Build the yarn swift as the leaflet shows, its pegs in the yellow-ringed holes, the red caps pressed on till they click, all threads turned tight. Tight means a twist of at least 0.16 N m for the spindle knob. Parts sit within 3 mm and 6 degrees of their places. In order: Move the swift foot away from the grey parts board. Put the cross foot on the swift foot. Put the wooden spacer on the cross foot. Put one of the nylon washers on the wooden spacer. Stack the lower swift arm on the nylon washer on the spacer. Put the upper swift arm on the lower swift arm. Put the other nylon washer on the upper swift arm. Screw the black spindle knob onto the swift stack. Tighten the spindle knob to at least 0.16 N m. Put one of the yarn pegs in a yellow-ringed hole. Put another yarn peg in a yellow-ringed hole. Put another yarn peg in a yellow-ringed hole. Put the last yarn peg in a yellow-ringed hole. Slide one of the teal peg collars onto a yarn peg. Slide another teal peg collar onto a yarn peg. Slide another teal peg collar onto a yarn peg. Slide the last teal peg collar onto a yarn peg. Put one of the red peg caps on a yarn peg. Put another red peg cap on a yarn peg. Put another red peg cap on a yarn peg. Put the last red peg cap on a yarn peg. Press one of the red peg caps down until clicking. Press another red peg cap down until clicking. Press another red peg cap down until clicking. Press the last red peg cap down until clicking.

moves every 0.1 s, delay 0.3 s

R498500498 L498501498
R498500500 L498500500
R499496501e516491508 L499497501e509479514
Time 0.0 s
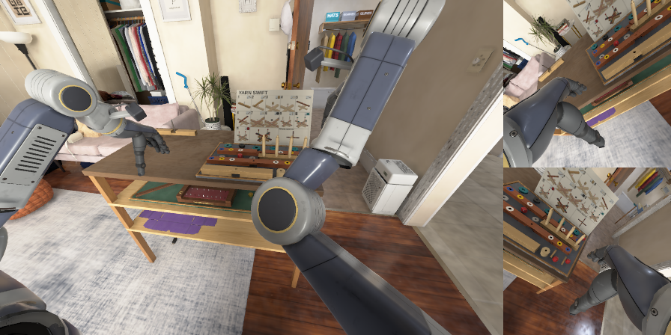C534 R552544355500600502515498599096t515488623i521606624m504606625r487607622l472604602e506551295 L427563357500600502486502401096t515512623i521394624m504394625r487393622l472396602e376564285 E508534

R499492500e516486508 L499492501e509475514
R499487500e515482508 L499488500e508470513
R498483500e515478508 L498484500e508467513
R498480500e516475508 L498480500e509464514
R498477500e518473508 L498477500e510462515
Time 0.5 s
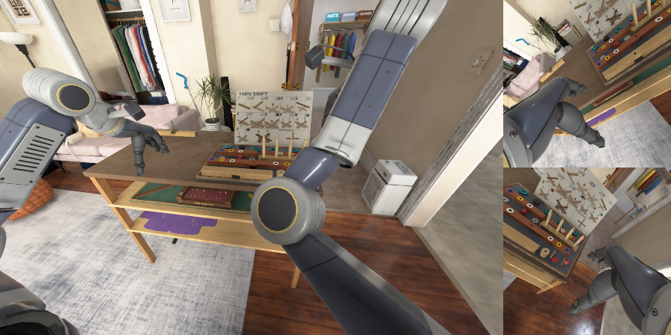C534 R552543354500600501515499599096t515488623i521606624m504606625r487607622l472604602e506551295 L427562357500600502486502401096t515512623i521394624m504394625r487393622l472396602e376565284 E508534

R498477500e519473509 L499478500e510462515
R499480500e517475509 L499480500e509463514
R499480500e516475508 L498480500e509463514
R498480500e516474508 L498480500e509463514
R498480500e516475508 L498481500e509463514
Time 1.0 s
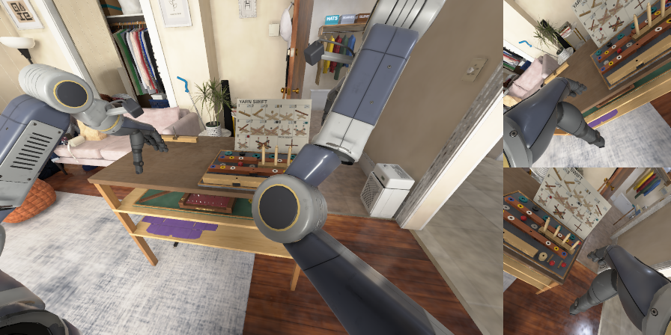C534 R551542355500600501515499599096t515488623i521606624m504606625r487607622l472604602e506550295 L426561357500600502486502401096t515512623i521394624m504394625r487393622l472396602e375564285 E508534

R498480500e517475509 L498481501e509462514
R498479500e517474509 L498480501e509462514
R499479500e517473509 L498479500e509461514
R498479500e517473509 L498479500e509461514
R498478500e517473509 L499479500e510461515
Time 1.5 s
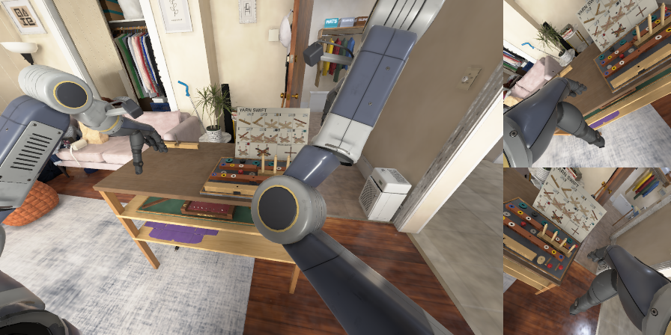C534 R551542355500600501515499599096t515488623i521606624m504606625r487607622l472604602e506551295 L426561357500600502486502401096t515512623i521394624m504394625r487393622l472396602e375565285 E508534

R498478500e518472509 L499479500e510461515
R498479500e518473509 L498479500e510461515
R498481500e517475509 L498481501e510463515
R498479500e518473509 L498479501e510461515
R498480500e518474509 L498481500e510462515
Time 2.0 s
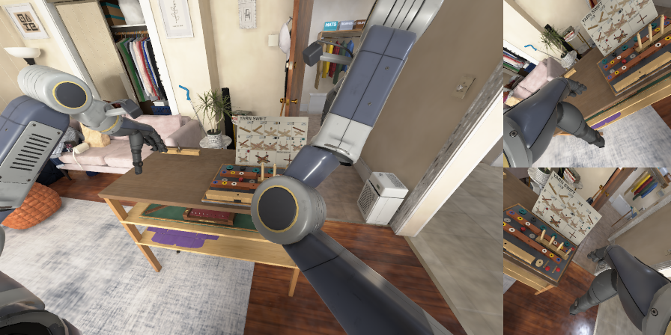C534 R551542355500600501515499599096t515488623i521606624m504606625r487607622l472604602e505551295 L426561357500600502486502401096t515512623i521394624m504394625r487393622l472396602e375565284 E508534

R499481500e518475509 L498482500e510463515
R498482500e518476510 L498482500e510464515
R498479501e519473510 L498479500e510461516
R498479501e519473510 L498479500e510461516
R499479500e519472509 L499479501e510460516
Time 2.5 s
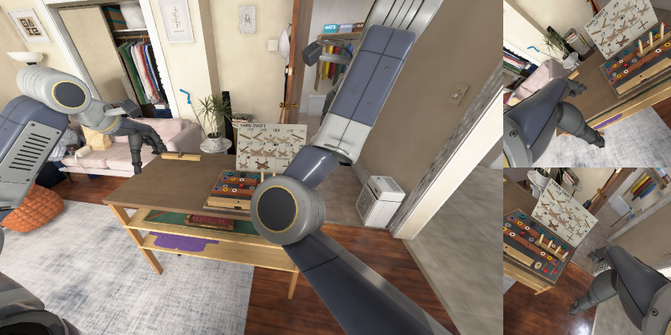C534 R551542354500600501515499599096t515488623i521606624m504606625r487607622l472604602e505551295 L425561357500600502486502401096t515512623i521394624m504394625r487393622l472396602e374565284 E508534

R498481500e519474509 L499481501e510462516
R498482500e519476510 L498483500e510464516
R498484500e518477510 L498484500e510465515
R498487500e517479510 L498487501e509467515
R498491500e518484510 L498492501e509471515
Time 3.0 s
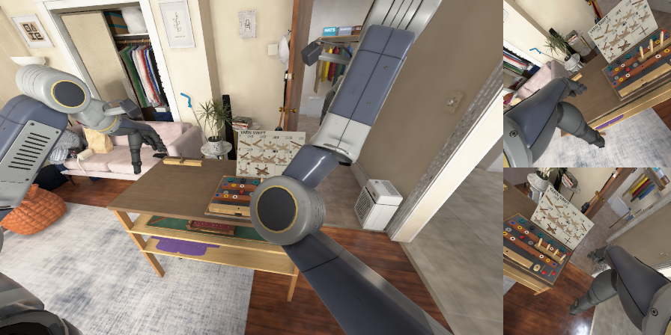C534 R550542355500600501515499599096t515488623i521606624m504606625r487607622l472604602e504549295 L425561357500600502486502401096t515512623i521394624m504394625r487393622l472396602e374563284 E508534

R498496501 L498496500
hold
hold
hold
hold
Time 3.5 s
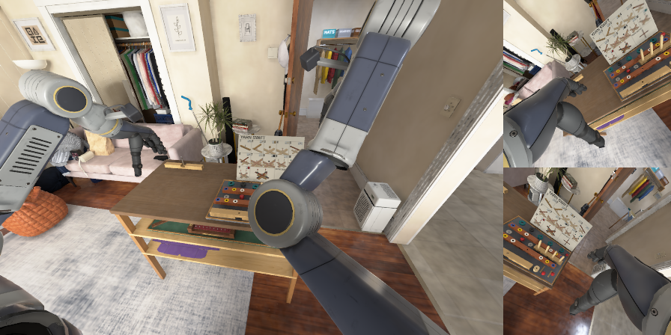C534 R550544355500600501515499599096t515488623i521606624m504606625r487607622l472604602e503551295 L425563357500600502486502401096t515512623i521394624m504394625r487393622l472396602e373565284 E508534

hold
Re525500515
R498500500e531506519 L498501501
Re536507521
R498501501500500500500e533505518
hold
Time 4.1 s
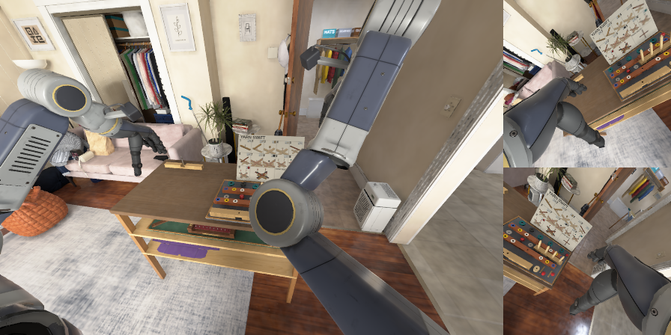C534 R550544355500600502515498599096t515488623i521606624m504606625r487607622l472604602e504552296 L425562357500600502486502401096t515512623i521394624m504394625r487393622l472396602e373564284 E508534

hold
hold
B501501500
B504505500
R498501501 B509511500
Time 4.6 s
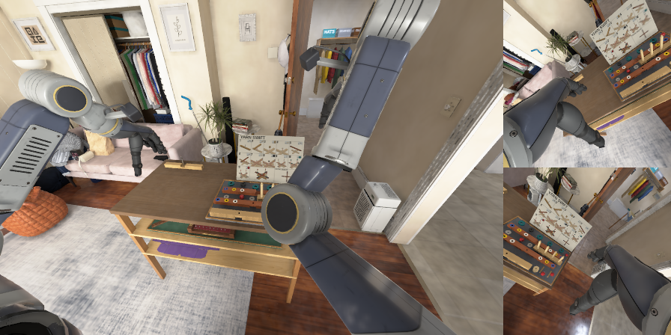C534 R550544355500600502515498599096t515488623i521606624m504606625r487607622l472604602e509556299 L425563357500600502486502401096t515512623i521394624m504394625r487393622l472396602e373564283 E508534

B514517500
B519523500
B523529499
B528534499
B531539499
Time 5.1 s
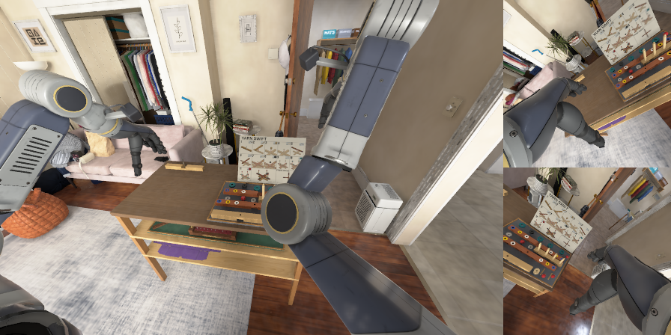C534 R550544355500600502515498599096t515488623i521606624m504606625r487607622l472604602e508556300 L424562357500600502486502401096t515512623i521394624m504394625r487393622l472396602e372565285 E508534

B534543499
B537546499
B540549500
B542552500
B544553499
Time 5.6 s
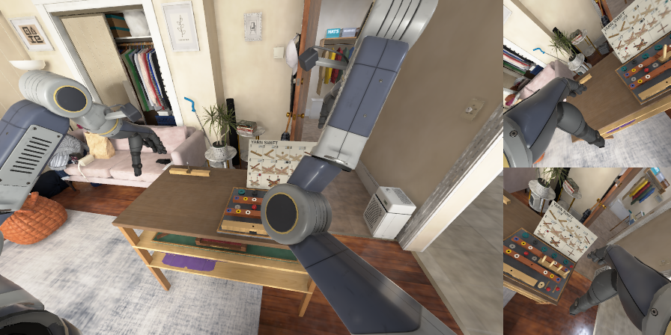C534 R550544355500600502515498599096t515488623i521606624m504606625r487607622l472604602e508556299 L424563357500600502486502401096t515512623i521394624m504394625r487393622l472396602e373565284 E508534

B544554499
B544555499
B544554499
B543554500
B542560502
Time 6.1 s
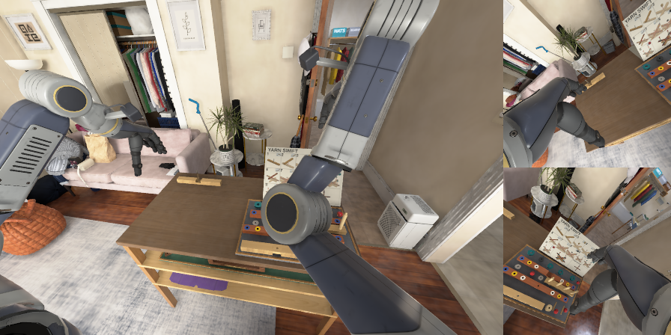C534 R550544355500600502515498599096t515488623i521606624m504606625r487607622l472604602e509556299 L425563357500600502486502401096t515512623i521394624m504394625r487393622l472396602e373564283 E508534

B540555499
B538546498
B534539497
B530533498
B526530500
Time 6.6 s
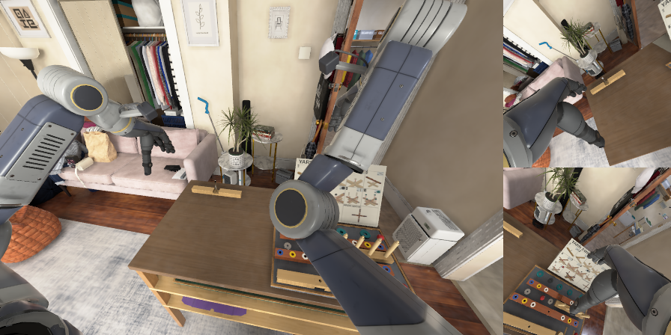C534 R560545354502600501515499599096t515488623i521606624m504606625r487607622l472604602e529557298 L436565356502600501486501401096t515512623i521394624m504394625r487393622l472396602e391562284 E509534

B523527500
B518522500
B513516500
B509510500
hold
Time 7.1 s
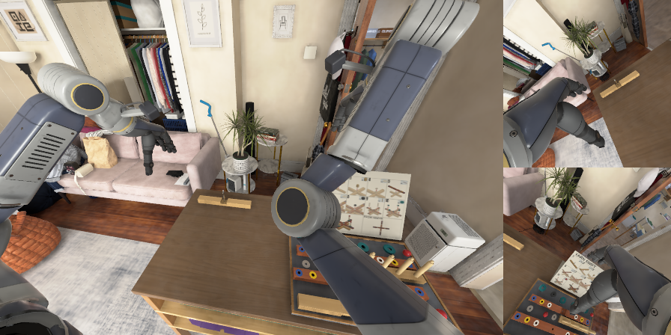C534 R560544353500600502515498599096t515488623i521606624m504606625r487607622l472604602e524557299 L435564355500600502486502401096t515512623i521394624m504394625r487393622l472396602e386562285 E508534

hold
hold
hold
hold
hold
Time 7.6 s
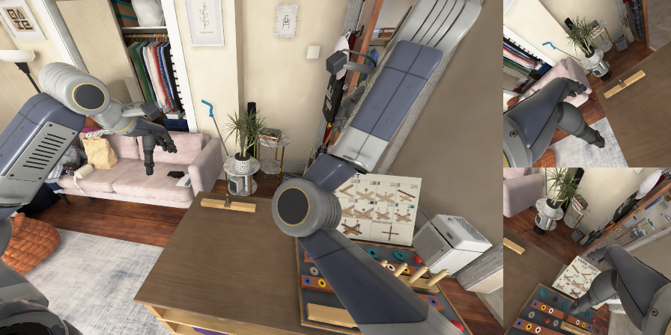C534 R561545353500600502515498599096t515488623i521606624m504606625r487607622l472604602e525557299 L436564355500600502486501401096t515512623i521394624m504394625r487393622l472396602e386562285 E508534

hold
hold
hold
hold
E499501
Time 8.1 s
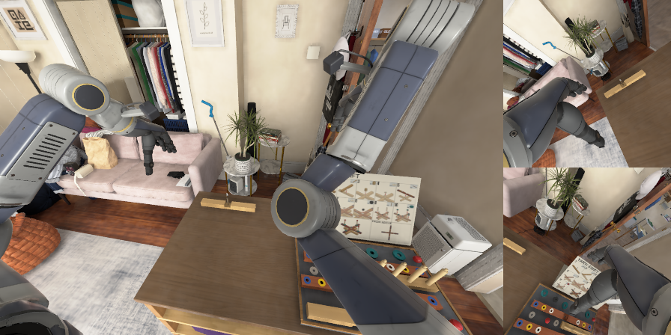C534 R560545354500600501515499599096t515488623i521606624m504606625r487607622l472604602e525557299 L435564356500600501486501401096t515512623i521394624m504394625r487393622l472396602e387562285 E508534

E484513
E456536
E426560
E409574
E412571
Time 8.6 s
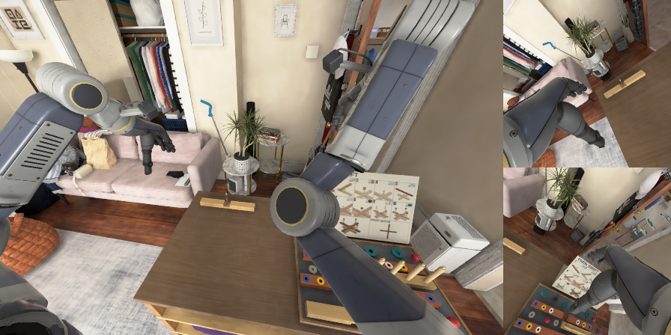C535 R558544354500600502513498599096t515488623i521606624m504606625r487607622l472604602e523557300 L433563355500600502487502401096t515512623i521394624m504394625r487393622l472396602e386562284 E508535

E437550
hold
hold
hold
hold
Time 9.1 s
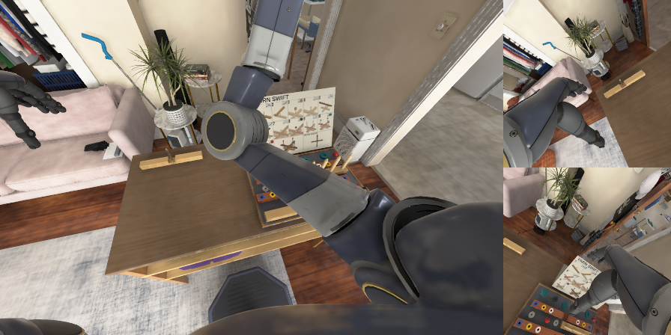C554 R503538371500600502473498596096t515488623i521606624m504606625r487607622l472604602e493550307 L388557321500600501528502404096t515512623i521394624m504394625r487393622l472396602e373555237 E484554

hold
hold
Rt500501501i500499501m500498500r500498500l500499501 L502508504t500499500i500501500m500502500r500502500l500501501
Rt500510501i500490501m500490500r500490500l500493504 L501517511t500490501i500510501m500510500r500510500l500507504
Rt500512501i500487501m500488500r500488500l500492504 L500527519t500488501i500513501m500512500r500512500l500508504
Rt500514501i500487500m500488500r500489500l501492504 L499535525t500486501i500513501m500512500r500512500l501508504
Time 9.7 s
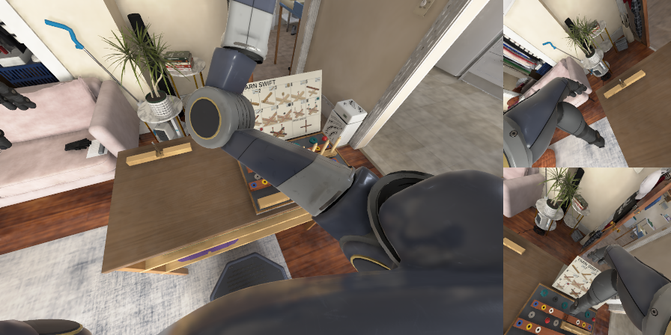C556 R496537371500600501468498595096t515488623i521606624m504606625r487607622l472604602e489550307 L384556316499600501533502405096t515512623i521394624m504394625r487393622l472396602e373554231 E481556

Rt500513500i500488500m500488500r500488500l501492503 L500542530t500487500i500512500m500512500r500512500l501508503e502516516
Rt500512500i500488500m500488500r500488500l500492503 L500546532500500500500t500488500i500511500m500512500r500512500l500508503e503514517
Rt500505500i500495500m500489500r500489500l500491502 L499546533t500495500i500501500m500501500r500506500l500507502
Rt500504500i500496500m500495500r500495500 L500546533t500485499i500506500m500504500r500504500l500507501
Rt500501500m500500499r500497500l500494500 L500547533t500498500i500502500m500501500
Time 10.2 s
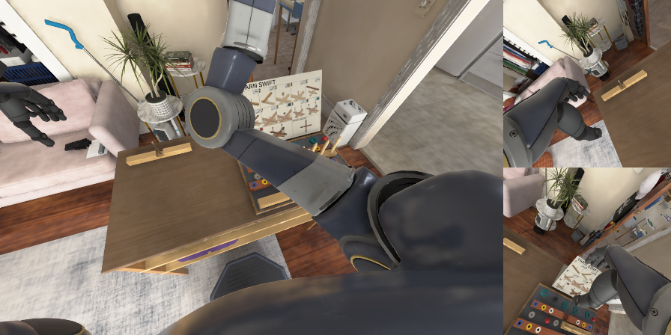C556 R496537371500600502468498595069t515505625i521588625m504590625r488590622l473593608e489549307 L383572328500600501533501405069t515495625i521412626m504410625r488410622l473406608e373562237 E481556

Rt500510499i500494499m500499499r500499500 L499547533500501500500t500490499i500508499m500506499
Rt500501500i500499500m500499500 L499547533t500505500i500499500m500502500e510514523
Rt500508499i500496500m500496500 L499547533i500498500e511511524
Rt500498500i500502500m500499500 L499546533e513512525
L499546533e515511527
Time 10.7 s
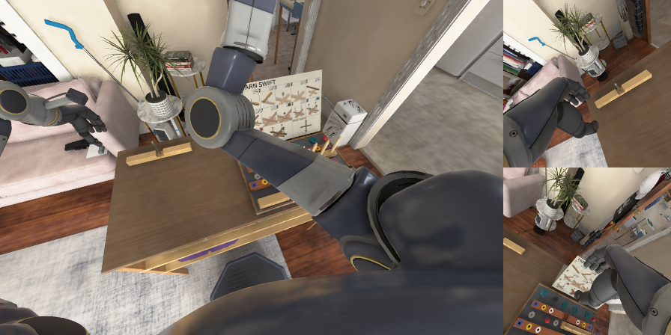C556 R496537371500600502468498595051t515514624i521579625m504581625r488580622l473582610e489549307 L382597346500600500532500405049t515483624i521421625m504417625r488418622l473416610e377574248 E481556

L499546534
L499546533
L499542530
L499536527501500501500
L500527520
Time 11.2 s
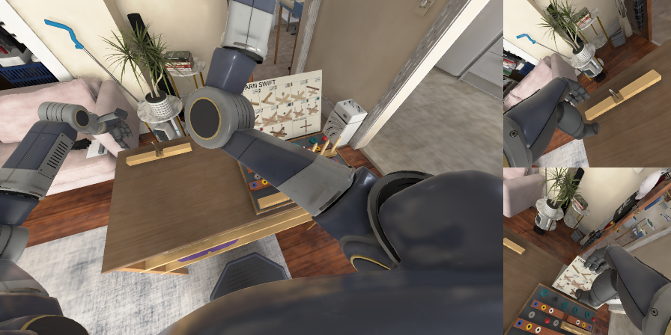C556 R496537371500600502468498595049t515516624i521579625m504579625r488580622l472581609e489549307 L381621363501600499531499405054t515487624i521419625m504418625r488418622l473416610e385582261 E481556

L500517513
L500508505501500500500
hold
L501500499
hold
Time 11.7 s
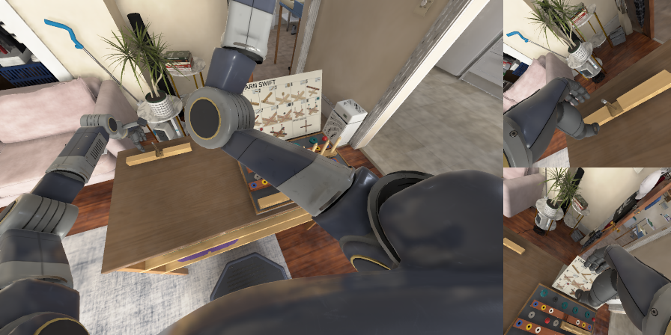C556 R496537371500600502468498595049t515515624i521579625m504579625r488580622l472581609e489549306 L380641377500600499531499405054t515487624i521419625m504418625r488418622l473416610e396586274 E481556

hold
hold
R503502499
R503502498 L502500499
hold
hold
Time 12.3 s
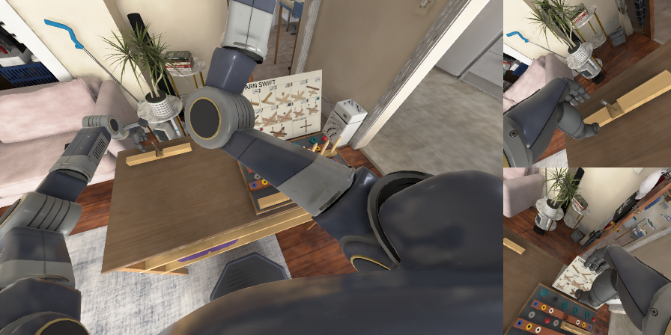C556 R496537371500600502468498595049t515515624i521579625m504579625r488580622l472581609e489549306 L380642378500600500531500405054t515487624i521419625m504418625r488418622l473416610e397586275 E481556

hold
L500508499
L500517500500499500500
L501526500
L500532499
L501531499
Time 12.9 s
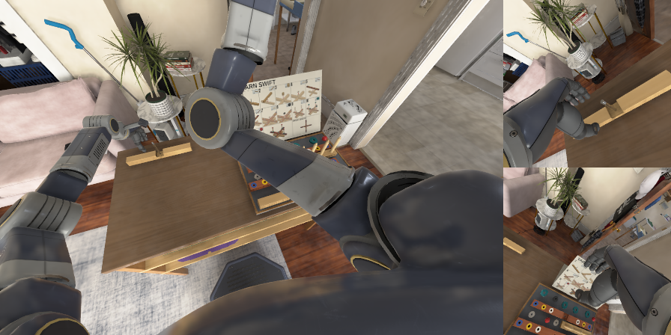C556 R497537371500600502468498595049t515515624i521579625m504579625r488580622l472581609e489550307 L380643378500600500531500405054t515487624i521419625m504418625r488418622l473416610e397586275 E481556

L501526499t500495500i500504500m500504500r500504500l500502500
L501519499i500505500m500505500r500505500l500503500
L501513499t500495500i500505500m500505500r500505500l500503500
L501506500t500496500i500505500m500505500r500505500l500503500
L501502499t500497500i500505500m500505500r500505500l500503500
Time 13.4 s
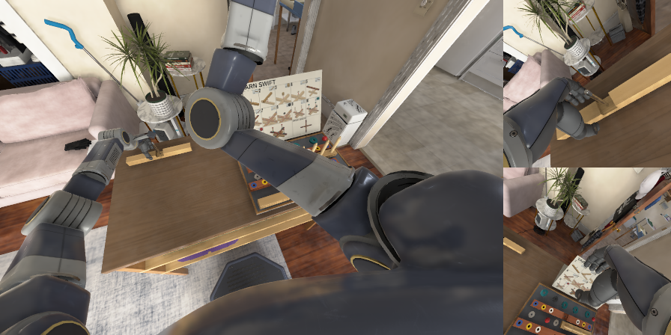C556 R497537371500600501468498595049t515515624i521579625m504579625r488580622l472581609e489550306 L380658378500600500532500405052t515486624i521420625m504419625r488419622l473417610e403591278 E481556

Lt500497500i500505500m500505500r500505500l500503500
L500500499t500497500i500505500m500505500r500505500l500503500
Lt500496500i500505500m500505500r500505500l500503500
Lt500496500i500501500m500500499r500505500l500503500
Lt500501500i500501500m500501500r500506500l500504500
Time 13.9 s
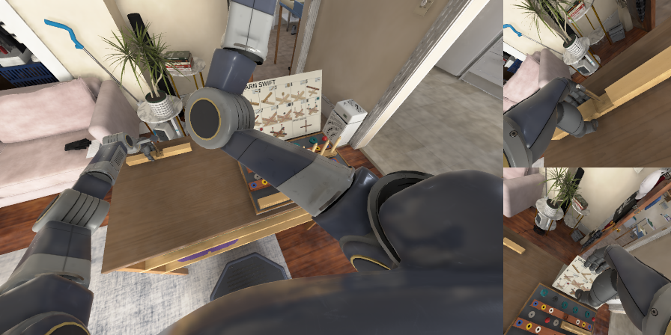C556 R497537371499600501468498595049t515515624i521579625m504579625r488580622l472581609e489550306 L380662378500600500532500405037t515480624i521428626m504428625r488428622l473422610e405592279 E481556

Lt500489498i500507498m500504499r500502499l500509500
Lt502478494i500513496m500507498r500505499
Lt503469489i499516495m500508497r500506498
Lt503470490r500505499
L501500498i499516496m500509498r501506498l500502500
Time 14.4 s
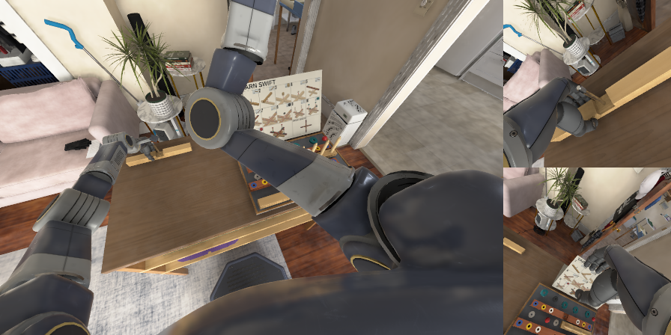C556 R497537371500600501468498595049t515515624i521579625m504579625r488580622l472581609e489550306 L380662378500600500532500405031t515478624i521432625m504431625r487433622l472429610e406592279 E481556

Li500517495
Lt502471490
Lm501508497r500505499
hold
L501497499
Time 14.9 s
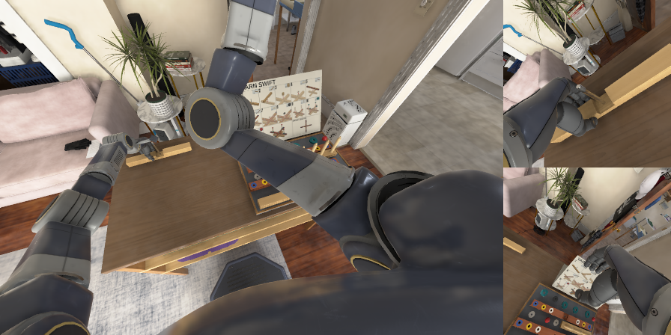C556 R497537371499600501468498595049t515515624i521579625m504579625r488580622l472581609e489550306 L380662378500600500532500405028t516476624i521433625m504433625r488433622l472435610e405592279 E481556

L501491499e493492499
L504482498500501500500
R502501498 L508473494500503500500
L518471486500507500500
L531477476500513500500
L541485470500517500500t500470490l500501499e480507468
